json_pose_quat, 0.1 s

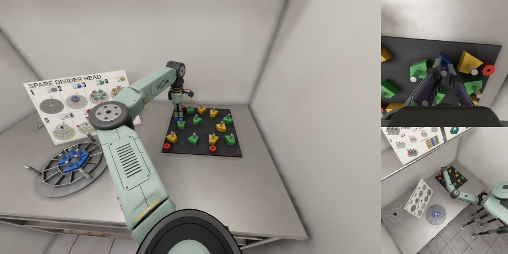R 837 51 58, 0 0 -100, 100 -3 0, 11. Base. Camera 239 -2 507, 73 -2 -68, -2 -100 0
{"arm": {"position": [0.837, 0.051, 0.058], "rotation": [0.001, -0.716, -0.698, 0.000], "gripper": 0.011}, "base": [0.000, 0.000, 0.000]}

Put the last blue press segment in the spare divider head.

{"arm": {"gripper": 0.007}}
